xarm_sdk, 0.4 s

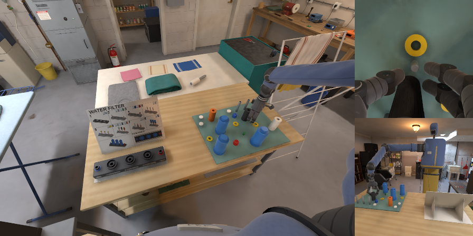R 771 -675 62, 0 0 -100, -70 71 0, 28, tips 0 -26 177, 15 24 178, -15 24 178. Head -9 48. Camera 135 -23 877, 66 -10 -74, -16 -99 -1
arm.set_servo_cartesian([770.9, -675.2, 61.9, 179.9, -0.2, -135.4])
arm.set_gripper_position(154)
arm.move_thumb(0.0, -25.6, 176.6)
arm.move_index(15.2, 24.5, 178.0)
arm.move_middle(-15.2, 24.5, 178.0)
head.move(-9.2, 47.8)

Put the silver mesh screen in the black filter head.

arm.set_servo_cartesian([771.7, -674.9, 41.5, 180.0, -0.1, -135.4])
arm.set_gripper_position(157)
arm.move_thumb(0.0, -25.7, 176.5)
arm.move_index(15.2, 24.1, 177.7)
arm.move_middle(-15.2, 24.1, 177.7)
head.move(-9.1, 47.8)
